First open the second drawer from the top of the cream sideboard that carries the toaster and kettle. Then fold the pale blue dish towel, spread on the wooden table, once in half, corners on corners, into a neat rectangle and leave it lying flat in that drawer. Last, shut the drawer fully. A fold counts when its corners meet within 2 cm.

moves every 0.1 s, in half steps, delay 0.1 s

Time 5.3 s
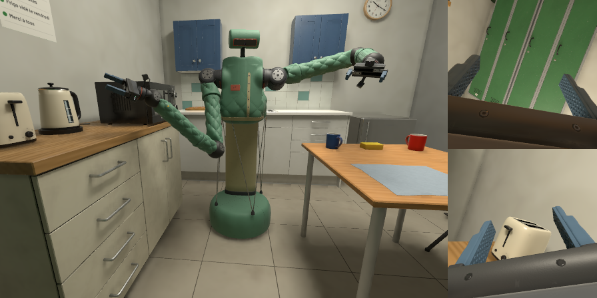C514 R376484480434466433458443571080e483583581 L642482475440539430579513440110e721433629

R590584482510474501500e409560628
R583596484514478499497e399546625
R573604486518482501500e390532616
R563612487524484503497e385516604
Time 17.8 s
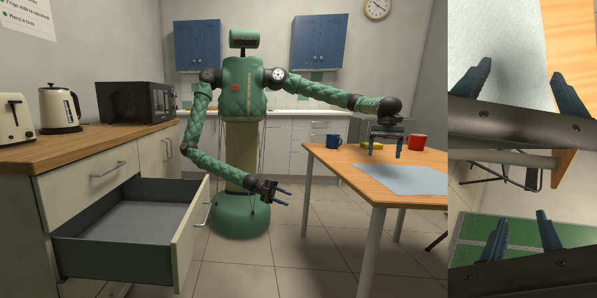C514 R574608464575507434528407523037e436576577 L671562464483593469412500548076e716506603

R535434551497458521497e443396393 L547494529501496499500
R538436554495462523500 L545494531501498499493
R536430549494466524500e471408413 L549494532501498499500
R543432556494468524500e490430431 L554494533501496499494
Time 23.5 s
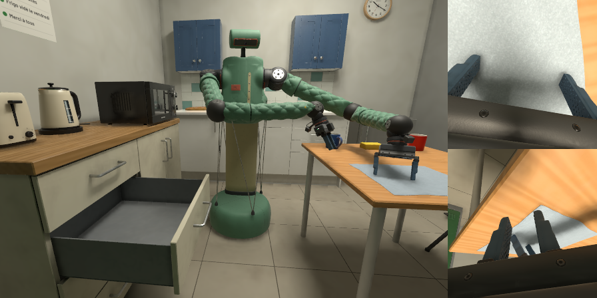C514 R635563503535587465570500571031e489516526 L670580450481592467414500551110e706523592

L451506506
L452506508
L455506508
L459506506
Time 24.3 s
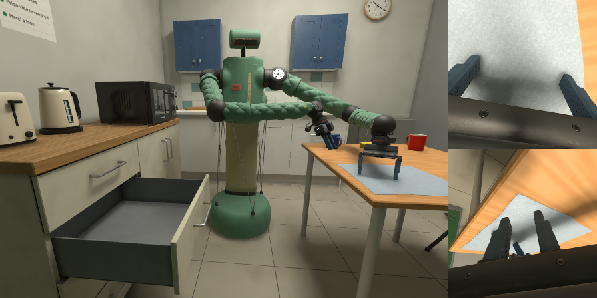C514 R635563503535587465570500571031e489516526 L656580451481592467414500551110e703526590

L496502504
L496484504
L499462504501500499494
L515440511501500499495
L531434523500498500484
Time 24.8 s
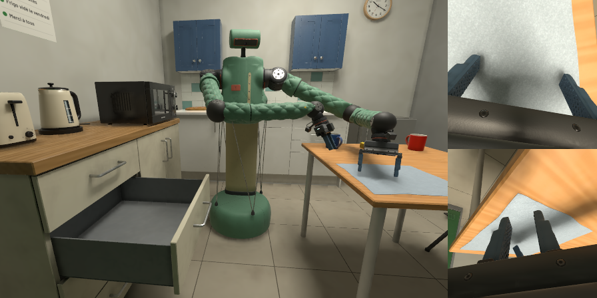C514 R635563503535587465570500571031e489516526 L656576451481593468414500551110e704525590

L555452537500496500500
L579476551501494499472
L584488556504494498500
R499498501 L587490556504494498460
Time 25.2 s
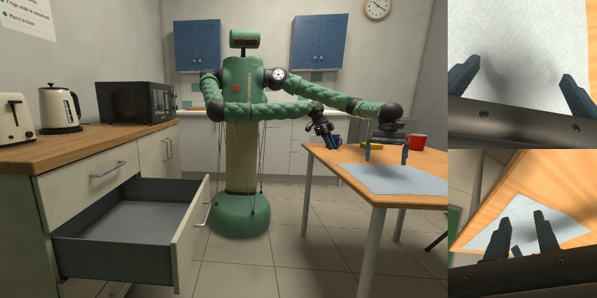C514 R635563503535587465570500571031e489516525 L670568460483593468412500548107e712514598

L584488553504494498500
L586488554504494498484
L587488556503496497500
L589488557503496497489
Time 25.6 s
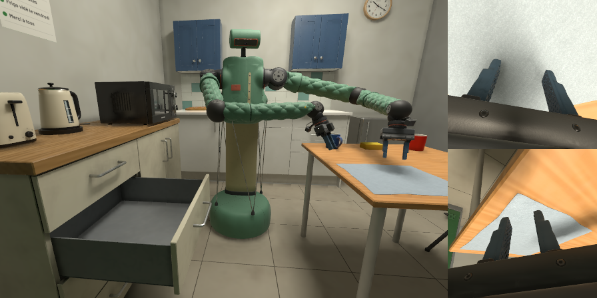C514 R635563503535587465570500571031e489516526 L689566472485594470410500544058e720496610

L586486557503494500500
L584488556503494500489
L584488556503494497500
L579486553503494497494e499430507
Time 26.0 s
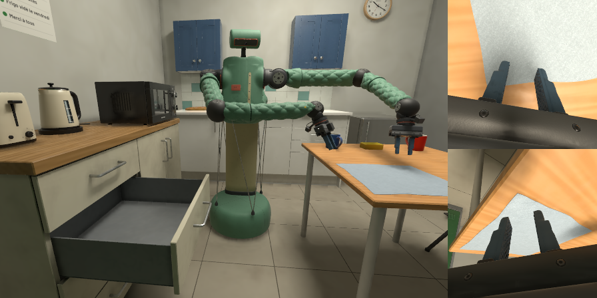C514 R635563503535587465570500571031e489516525 L708565483487595471408500540036e725467617

L566486544e499464507
L545492531503498500500e499490501
L526496519e500508497
R499496501 L506496508e503528497
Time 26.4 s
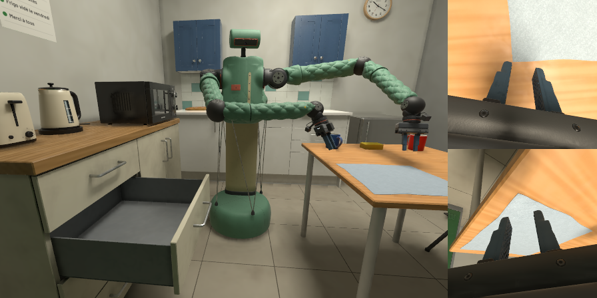C514 R635563503535587465570500571031e489516526 L721564492489596473407500537030e723448618

Le504534498
L497496503
R500498500 L497498503
R509510490 L493510493
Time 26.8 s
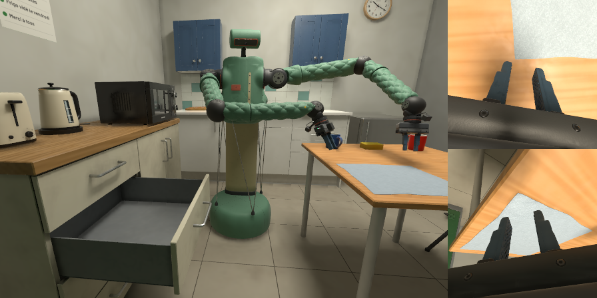C514 R635563503535587465570500571031e489516525 L722563492489596473407500537030e723447618

R519522477 L489524482501500499500
R525532466 L488538475
R528536463e546508512 L485542472503500500500
R526536469500500500500e543508512 L486540479501500499500
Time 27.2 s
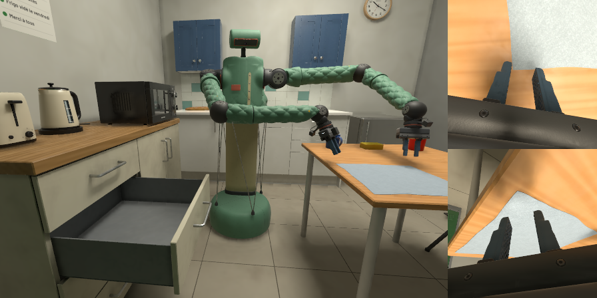C514 R640569497535587465570500571031e493518527 L719570487489596474407500538030e724460617

R516536477e536514514 L490534488501500499500
R507530490e526516513 L493524496
R500524497 L496520502
R499522499 L497516503
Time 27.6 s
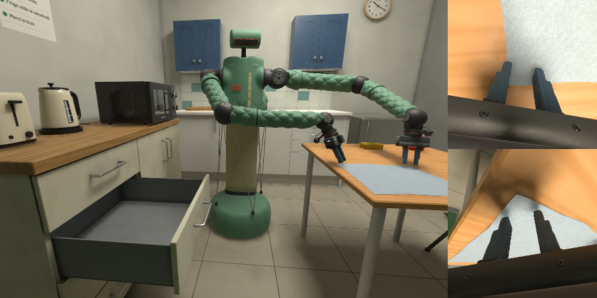C514 R644578492535587465570500571031e499520529 L718579484490596476407500538030e724479616

R499520501 L499516501499500499500
R500510503 L500510503
R499508501500500500497 L502506504
hold
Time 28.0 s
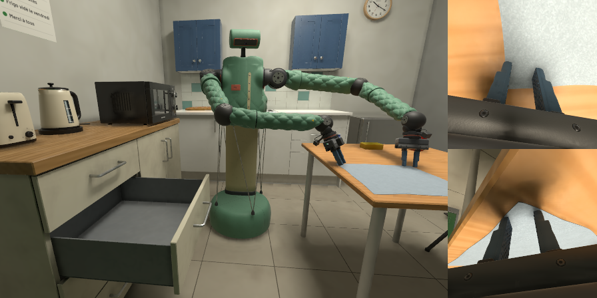C514 R644580492536586465570500571031e499521530 L717581484490596475407500538030e724482616

hold
hold
hold
R499506501501500501492 L499504504501500499490
R499504501501500501490 L496502507501500499490
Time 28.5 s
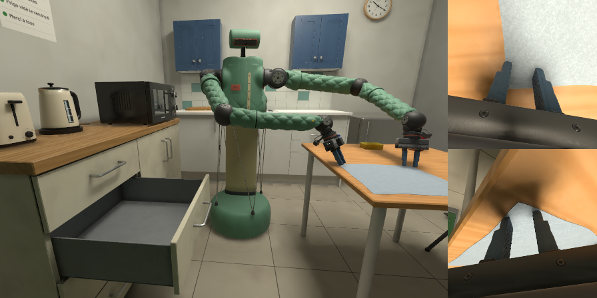C514 R644580492536586465570500571022e499522530 L718581484490596475407500538030e724483616

R497502500501500501492 L493502507500500500490
R497502500500500500490 L493502507500500500490
R496502499499500501494 L492502509500500500490
R494502500499500501495 L492502509500500500490
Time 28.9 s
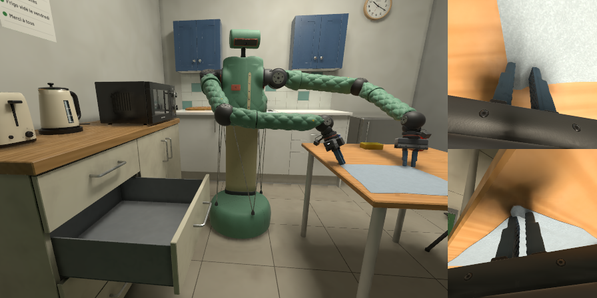C514 R644580492536587465570499571010e499522530 L717581484490596475407500538021e724481616

L493502507500500500491
L497502506500500500494
L499502504
R496504502501502501500
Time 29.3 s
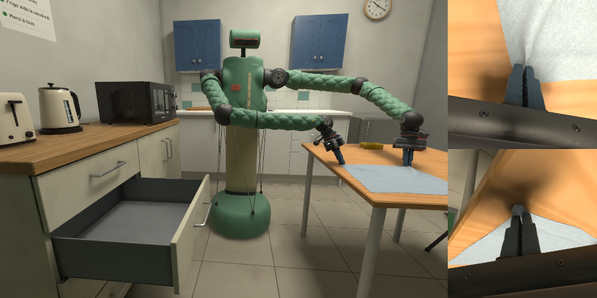C514 R644580492536586465570500571002e499522530 L715581485490596475407500538003e724480617

hold
hold
R488488495502496504500 L492486509501494499500
R480472487503490506500 L481470515504490498500
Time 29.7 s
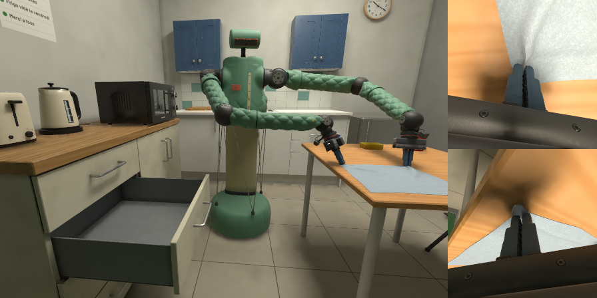C514 R644580492536586465571500571002e499522530 L715581485490596476407500538003e724480617

R471454479506484505500 L472452518504486498500
R462446476506482505500e484464482 L464442521507482498500
R454444474505480507500e479460481 L454440523507482498500
R446448470506480508500e475464483 L447444522507482498500
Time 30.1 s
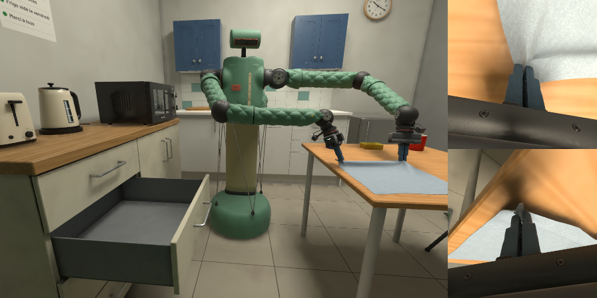C514 R637571487536589473561500579002e492513525 L708572488494598479403499526003e725467617

R441450467506480508500e474468484 L439446520508480500500
R436454466506480508500e470470486 L431450518507480501500
R432456467506480508500 L424452517507480501500
R428458469506480508500 L419454518507480501500
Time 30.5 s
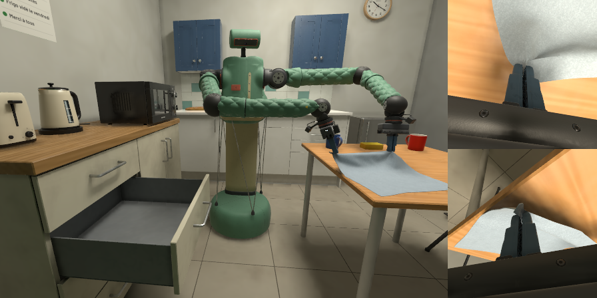C514 R626562480534592481550500587002e484507522 L696563491496599483401498514003e724463617

R425458469505480510500 L414456516507482501500
R422460466505480510500 L409458517507482501500
R421466468503482508500e466474493 L407464515509482502500
R419468469503482508500e466472493 L406466514509482502500
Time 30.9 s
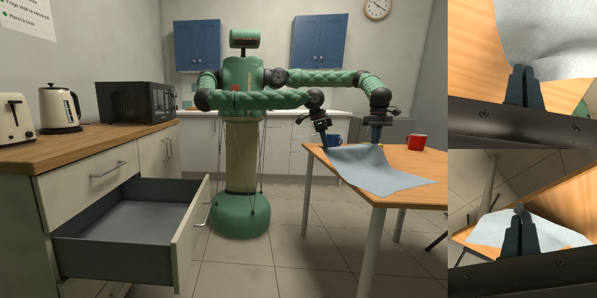C514 R608553472530595490534499594002e470500519 L675553495497599489400497497003e724477615

R419470469503482508500 L403470511507482501500
R417472470503482508500 L400474511507484501500
R417474470502482510500 L399474510507484501500
R418476471502484510500 L400476508506484503500
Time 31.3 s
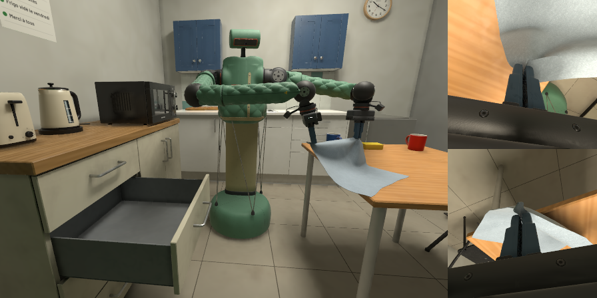C514 R593547465526597495523499597002e462496518 L656548496497600493401496485003e721494610

R421478474502484507500 L403480508506486503500
R418478474502484507500e470482500 L400480508506486503500
R418482474500484508500e470478500 L398482507506486503500e455556428
R420482475500484508500 L400484506506486503500e459530427
